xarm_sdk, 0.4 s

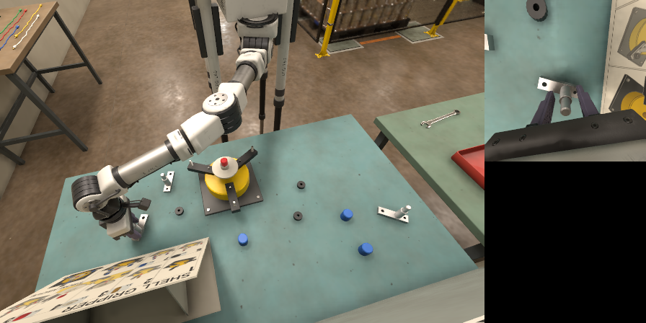R 686 -519 33, 0 0 -100, 99 17 0, 42. Base. Camera 998 -224 679, -58 10 -81, 24 97 -5
arm.set_servo_cartesian([686.5, -519.3, 33.2, 179.7, -0.2, 99.6])
arm.set_gripper_position(323)
base.move(0.0, 0.0, 0.0)

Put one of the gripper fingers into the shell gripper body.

arm.set_servo_cartesian([686.4, -519.2, 33.4, 179.7, -0.2, 99.6])
arm.set_gripper_position(13)
base.move(-0.1, -0.1, 0.0)
